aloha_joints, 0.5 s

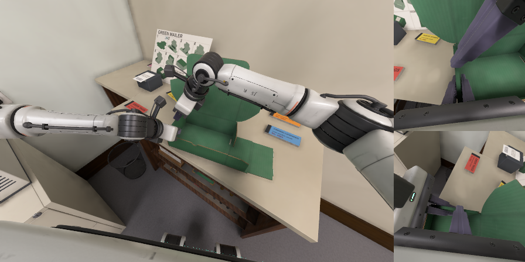R joints 83 4 -79 78 -105 68 -5, 530 149 95, 25 45 -86, 96 -24 15, 0. L joints 85 53 -102 126 36 -62 -104, 514 157 29, 66 -16 -74, -24 -97 0, 13. Torso joints 281. Base. Camera 146 11 449, 67 10 -74, 15 -99 0
[1.477, 0.924, -1.785, 2.204, 0.621, -1.091, -1.818, 0.10, 1.453, 0.073, -1.379, 1.358, -1.828, 1.192, -0.091, 0.00, 0.281, 0.000, 0.000, 0.000]

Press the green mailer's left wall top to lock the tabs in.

[1.477, 0.923, -1.785, 2.197, 0.627, -1.085, -1.823, 0.10, 1.435, 0.063, -1.399, 1.330, -1.831, 1.193, -0.104, 0.00, 0.280, 0.000, 0.000, 0.000]
